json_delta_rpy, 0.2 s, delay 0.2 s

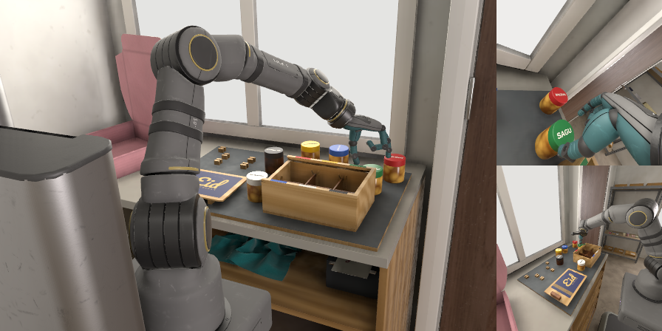R 558 -174 94, 8 -16 -98, 45 -87 18, 38, tips 13 5 105, 13 74 105, 5 37 62. Base. Camera -398 -376 500, 81 43 -40, 45 -89 -6

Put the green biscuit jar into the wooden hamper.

{"arm": {"position": {"x": -0.6, "y": -0.1, "z": -13.8}, "rotation": {"roll": 0.3, "pitch": 0.3, "yaw": -0.5}}}
